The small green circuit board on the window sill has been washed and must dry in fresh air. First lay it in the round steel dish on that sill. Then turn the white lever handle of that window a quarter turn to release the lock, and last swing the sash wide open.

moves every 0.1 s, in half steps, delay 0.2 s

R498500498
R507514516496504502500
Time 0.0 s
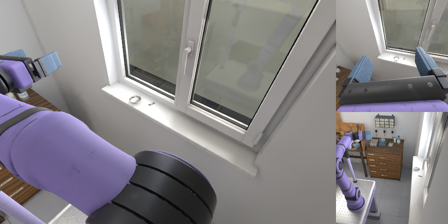C543 R420560364526507596596489475094e499552268

R522538543488508507500
R533558563482512509500
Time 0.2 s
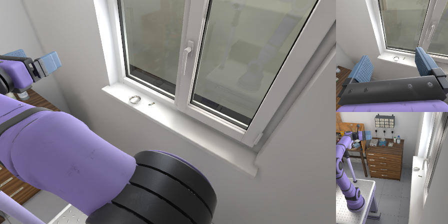C543 R420561365527508596596489474094e498552268

R537566569480512511500
R539568572479514513500
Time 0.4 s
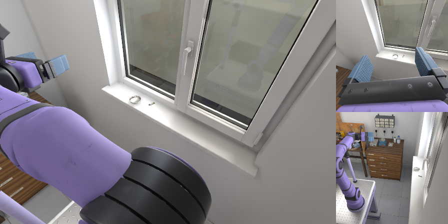C543 R424567372531515594595491471094e496551269

R539566572479514513500
R539570574480514511500
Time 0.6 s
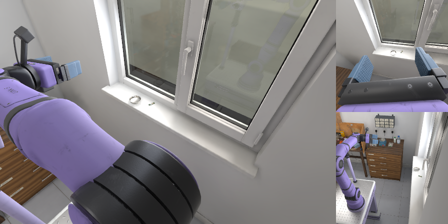C543 R429575381534524591594493466094e493551271

R537568571482512511500
R537568571485512513500
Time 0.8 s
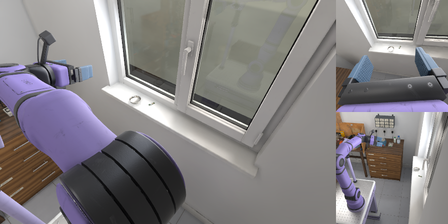C543 R433583389538532587592494462094e488550274

R539570570485514513500
R537570571486514511500
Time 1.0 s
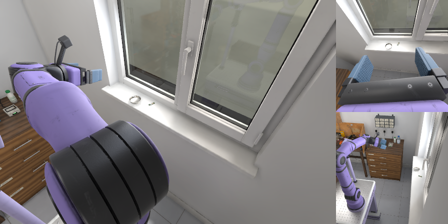C543 R437591397540539583591496458094e484550278

R535568571488512508500
R537570571488512508500
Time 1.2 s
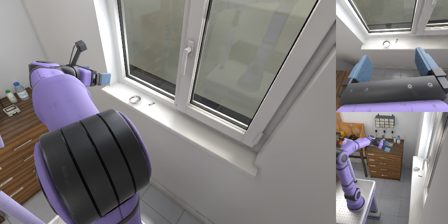C543 R442599406543546578588498453094e478550284

R539570568490514508474
R537570569492514508500
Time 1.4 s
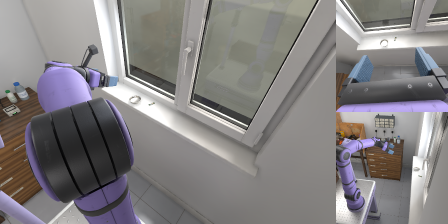C543 R447609416545552573585498448094e473550290

R535568567494514506500e447516566
R537570569496514506500e443520570
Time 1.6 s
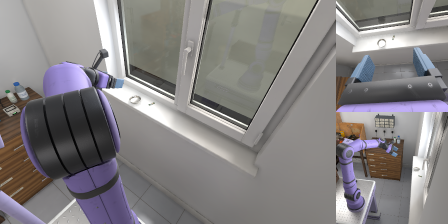C543 R451615422547554569583499444068e467551298

R535570567498512504500
R539570566498514502500
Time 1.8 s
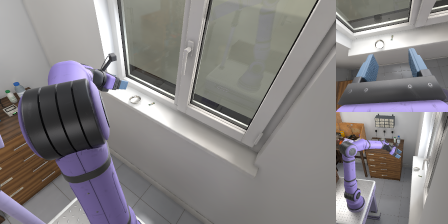C543 R455623430550557566580500440068e461554306

R537570567498514502500
R537572565500514502500
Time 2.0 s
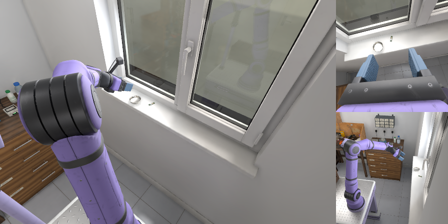C543 R459631437553558563576500436068e456557314

R537574563502514500500
R537574563502514500500
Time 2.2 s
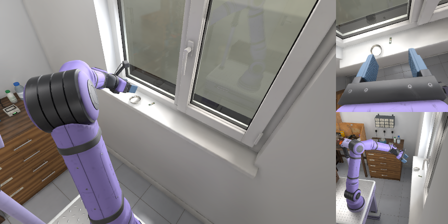C543 R464641447556558559572501430068e451561324

R537574563502514498500
R537576559502514496500
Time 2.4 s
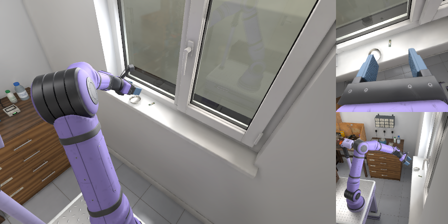C543 R468648452559558556569501427068e448567334

R536580557502514496500e467568583
R534580553502512498500e473570577
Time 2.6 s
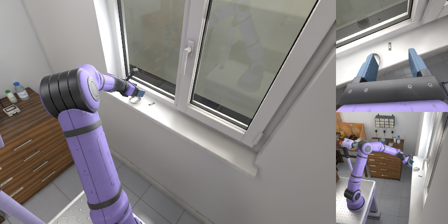C543 R472657459563557553565500424068e444574343

R532582549502508498500
R530576541502504498500
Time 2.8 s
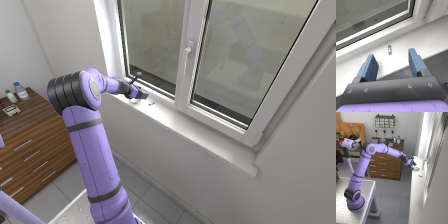C543 R476666466566556550561500420068e441582352

R523566529
R513542515
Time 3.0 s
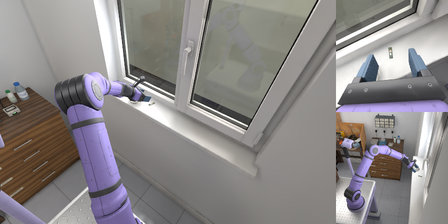C543 R480675471567555549559500419068e440589359

R504516504
hold
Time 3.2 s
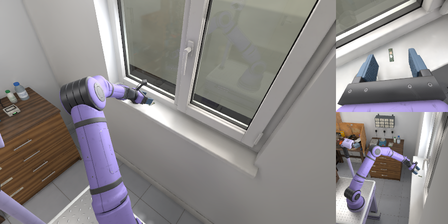C543 R481681473567555549559500419068e440593363

hold
hold
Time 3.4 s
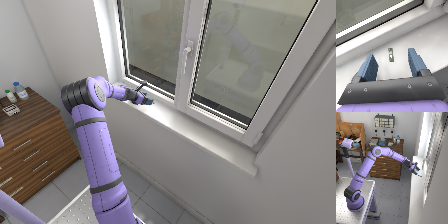C543 R481681473567555549559500419068e440593363

hold
R500494496
R500494494
hold
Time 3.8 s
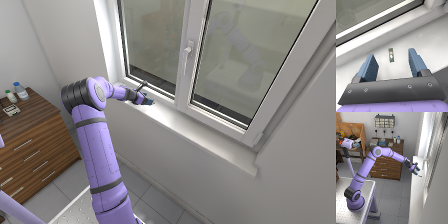C543 R481681473567555549559500419068e440593363

hold
hold
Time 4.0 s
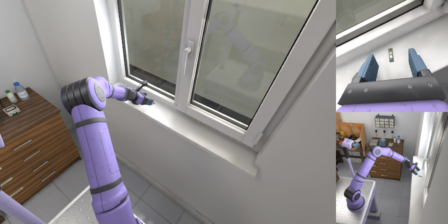C543 R481681473567555549559500419068e440593363

R519512519500500500462
R536526541
R536536539
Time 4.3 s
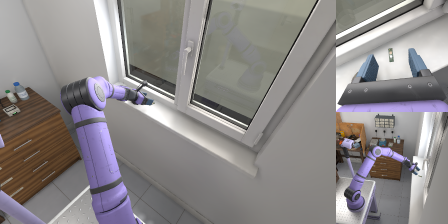C543 R481681473567555549559500420065e441594364

R523534527
R513530513
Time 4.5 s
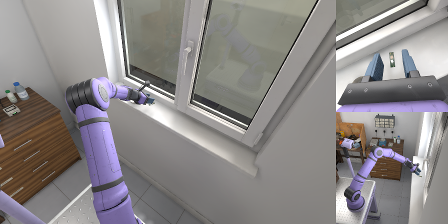C543 R486685478567555549559500419030e443599369

R506522504
R500516498
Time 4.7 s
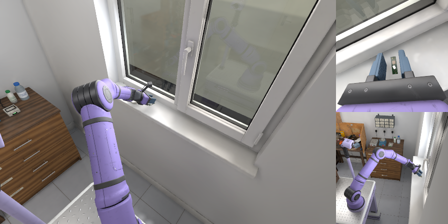C543 R488689481567555549559500419030e443602372

R498508498
hold
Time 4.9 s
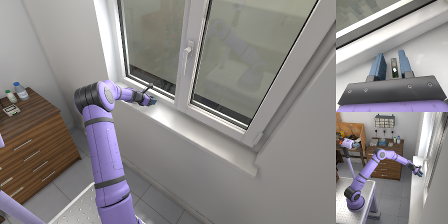C543 R489692481567555549559500419030e443603372

R500500498
R500500498500500500470
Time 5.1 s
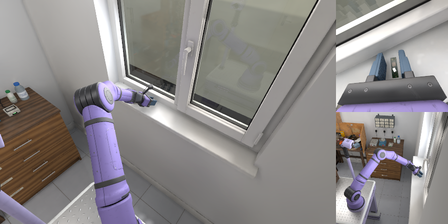C543 R489692481567555549559500419030e443604372

hold
hold
